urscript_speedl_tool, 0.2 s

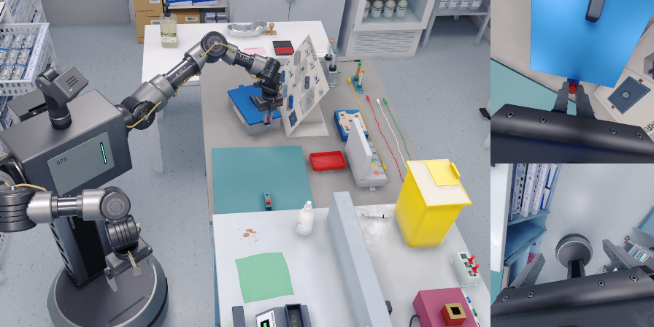R -279 1279 781, 0 100 0, -74 0 -68, 110. L 149 1434 1659, 0 100 0, 91 0 41, 14. Base. Camera 1532, 3 72 69, 100 -4 0

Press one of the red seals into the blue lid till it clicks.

speedl(in_tool([0.000, 0.000, 0.000, 0.00, 0.00, 0.00]), a=5) # right
rq_move(0) # right
speedl(in_tool([0.000, -0.001, 0.003, 0.00, 0.00, 0.00]), a=5) # left
rq_move(255) # left
set_base([0.000, 0.000, 0.00])
